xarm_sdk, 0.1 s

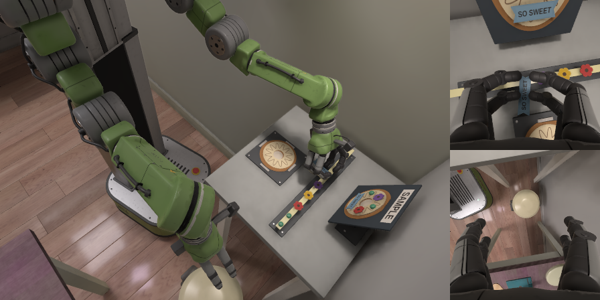R 508 -310 135, 10 5 -99, 93 -37 7, 126, tips 18 -74 147, 18 74 147, -18 74 147, -18 -74 147. L 677 80 60, 47 -22 -86, -43 -90 0, 10, tips 18 13 131, 18 -13 131, -18 -14 131, -18 14 131. Base. Camera 596 -430 775, -25 48 -84, 85 53 5
right.set_servo_cartesian([508.2, -309.9, 134.9, 175.8, -4.6, 68.6])
right.set_gripper_position(850)
right.move_thumb(18.4, -73.8, 146.7)
right.move_index(18.4, 73.6, 146.7)
right.move_middle(-18.4, 73.6, 146.7)
right.move_ring(-18.4, -73.6, 146.7)
left.set_servo_cartesian([677.2, 79.8, 60.1, 179.9, -31.1, -25.2])
left.set_gripper_position(67)
left.move_thumb(18.4, 13.2, 130.8)
left.move_index(18.4, -12.7, 130.8)
left.move_middle(-18.4, -14.3, 131.2)
left.move_ring(-18.4, 14.0, 130.7)
base.move(0.0, 0.0, 0.0)

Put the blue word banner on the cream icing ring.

right.set_servo_cartesian([508.6, -309.7, 134.7, 175.8, -4.6, 68.6])
left.set_servo_cartesian([646.5, 76.3, 58.3, 179.9, -31.1, -39.2])
left.set_gripper_position(71)
left.move_thumb(18.4, 13.6, 130.3)
left.move_index(18.4, -13.0, 130.9)
left.move_middle(-18.4, -10.9, 129.4)
left.move_ring(-18.4, 11.0, 129.4)
base.move(-0.1, -0.1, 0.0)
